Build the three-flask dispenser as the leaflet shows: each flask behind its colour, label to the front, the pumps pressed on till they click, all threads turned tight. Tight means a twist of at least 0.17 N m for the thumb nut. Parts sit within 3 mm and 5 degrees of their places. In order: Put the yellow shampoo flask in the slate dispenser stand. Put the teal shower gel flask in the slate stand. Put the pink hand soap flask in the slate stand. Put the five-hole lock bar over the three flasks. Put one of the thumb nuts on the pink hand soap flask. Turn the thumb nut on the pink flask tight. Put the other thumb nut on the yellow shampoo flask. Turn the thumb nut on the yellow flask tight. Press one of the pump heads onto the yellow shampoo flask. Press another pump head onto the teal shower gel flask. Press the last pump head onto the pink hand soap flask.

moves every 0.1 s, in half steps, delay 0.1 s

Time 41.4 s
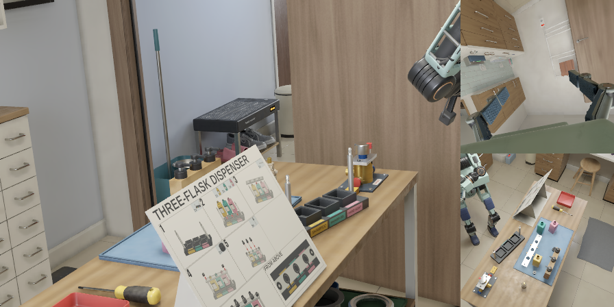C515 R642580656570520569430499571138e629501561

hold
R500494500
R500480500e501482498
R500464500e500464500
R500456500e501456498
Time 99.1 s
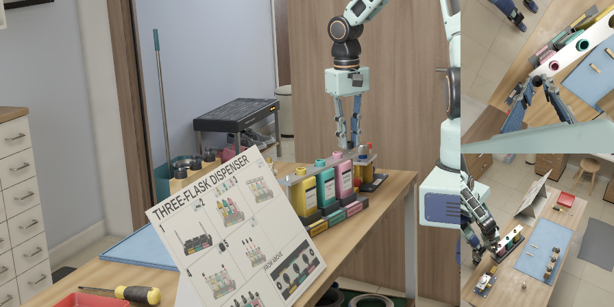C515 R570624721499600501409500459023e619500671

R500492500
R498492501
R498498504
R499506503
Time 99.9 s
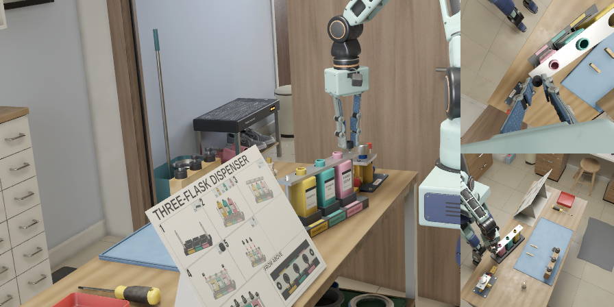C515 R570624721499600501409500459023e619501671

R505502497
R504504495
hold
R501502495
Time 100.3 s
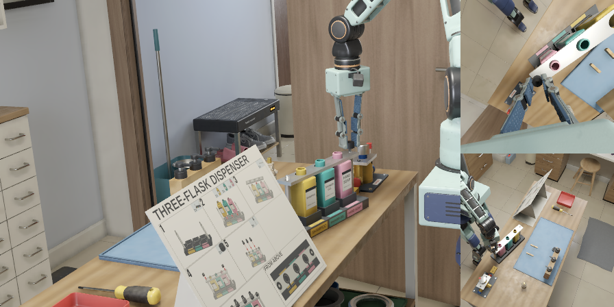C515 R570624721499600501409500459023e619500670

R498500497499500498500
R496500498
R494500497
R495500499
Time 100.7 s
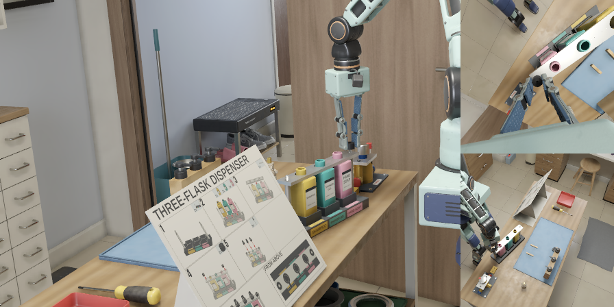C515 R570624720500600501409500459023e619500670

R493500500
R494500501
R495500503
hold
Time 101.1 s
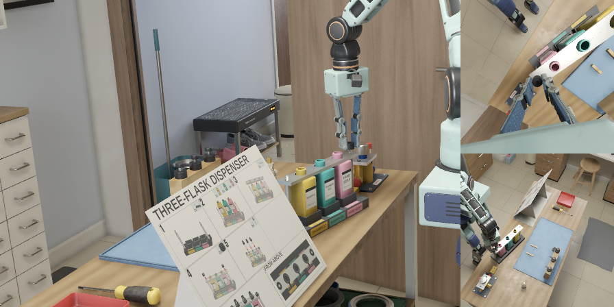C515 R570624721501600500409501459023e619501671

R496500505
R497500502
R498502501
R497506499
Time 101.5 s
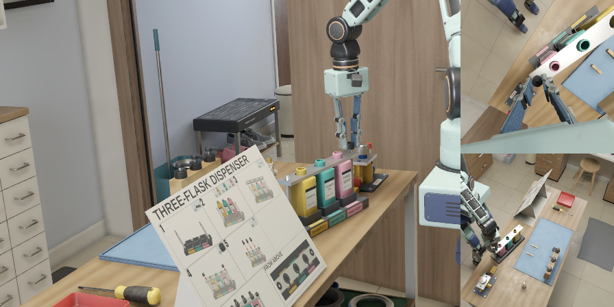C515 R570624721501600500409501459023e619501671

R497510499
hold
hold
hold
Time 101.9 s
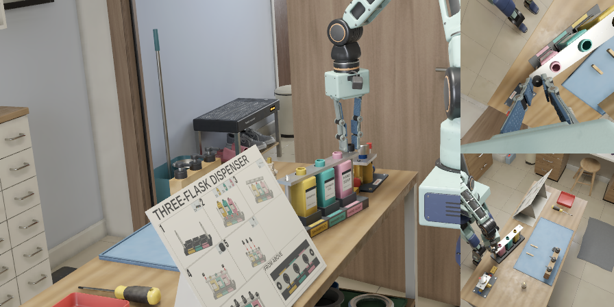C515 R570625721500600500409500459023e619501672

R497502499501548502500
R497502499501594502500
R497502499499610503500
R497502499499612503500
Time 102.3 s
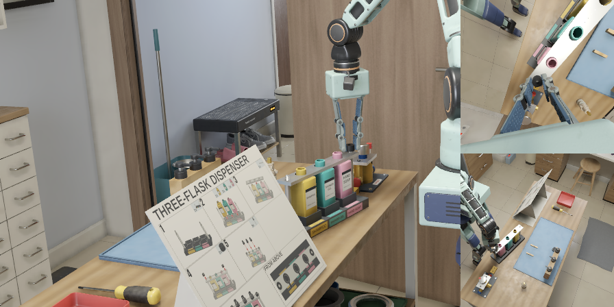C515 R570625721500600500400500493023e616500670

R499502498501614502500
R499502498501614502500
R499502498501612502500
R499502498501612502500
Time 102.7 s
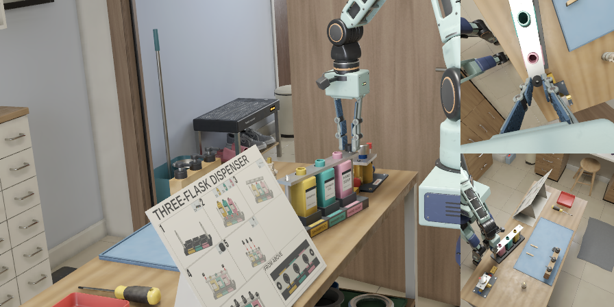C515 R570625721500600500430500571023e610499667

R499502498501610502500
R499502498501610502500
R500502496501612502500e486496492
R500502496501612502500
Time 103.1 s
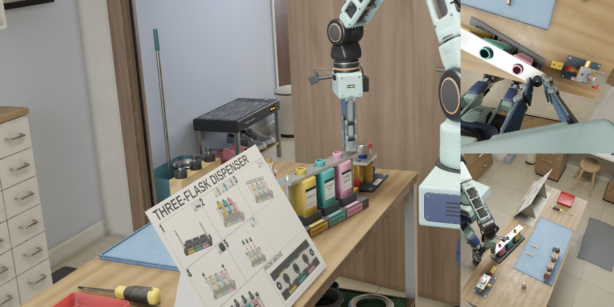C515 R570625721500600500507500600023e605498664

R500502496500612500500
R500502496500612500500
R500502496500612500500
R500502496498612501500
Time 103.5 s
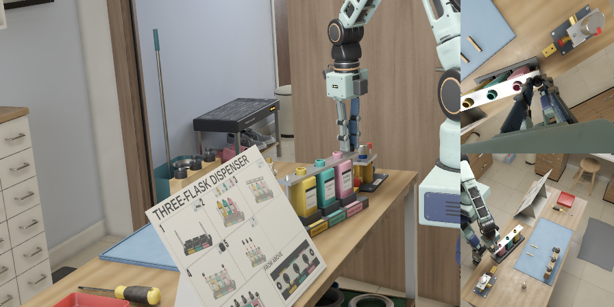C515 R570625721500600501580500560023e601497662

R497502495498612501500
R497502495498612501500
R497502495499612503500
R497502495501612502500
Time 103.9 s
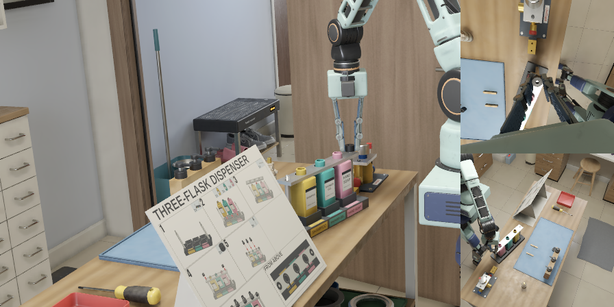C515 R570625721500600500598500478023e596498660

R497502495501612502500
R497502495499612503500
R497502495499612503500
R497502495501612502500
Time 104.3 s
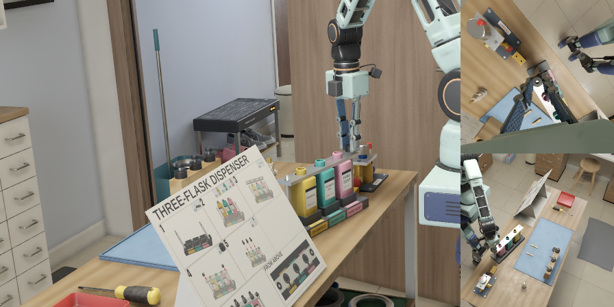C515 R570625721500600500547500412023e591498658

R497502495500612500500e481504491
R495502496500610500500
R495502496501612502500
R495502496501612502500
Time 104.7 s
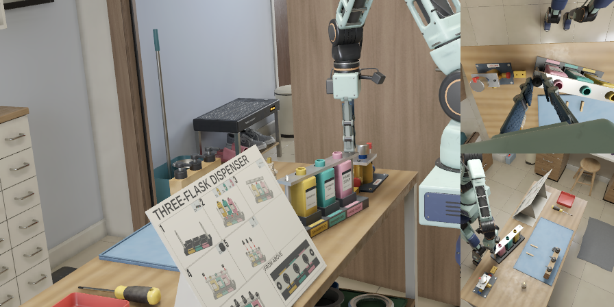C515 R570626721500600500464500407023e586499656

R497502495500612500500
R497502495500604500500e460514484
R497502495500562500500
R498502497500522500500
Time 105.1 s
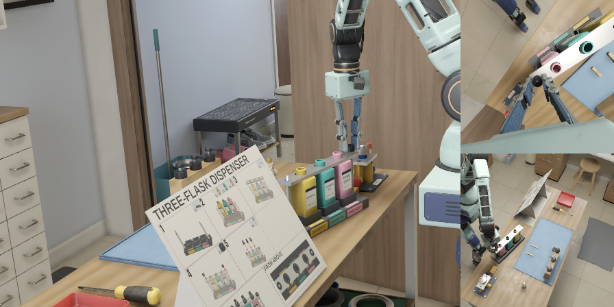C515 R570626721500600501407500464023e580501653

hold
hold
R498502497498498501513
hold
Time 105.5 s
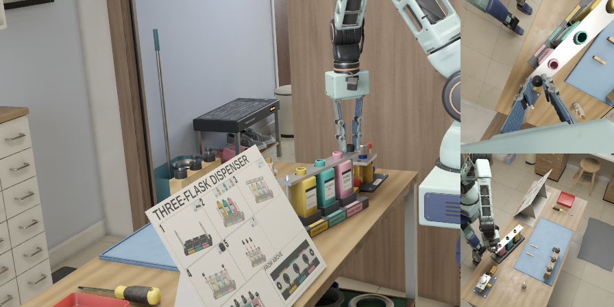C515 R570626721500600501403500474023e578501652

R496502498
hold
R500500500500492500500
R502500499500450500500
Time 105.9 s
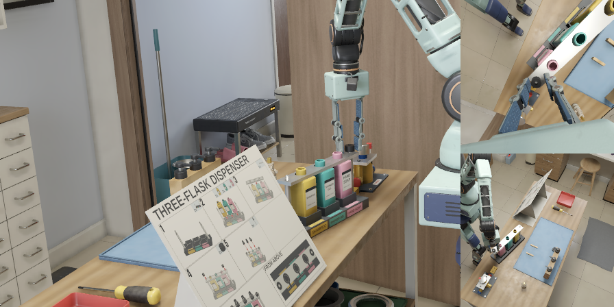C515 R570626721499600500404499473036e578502652

R502500499500406500500
R500500500500388500500
R498500501500384500500
R498498501500384500500
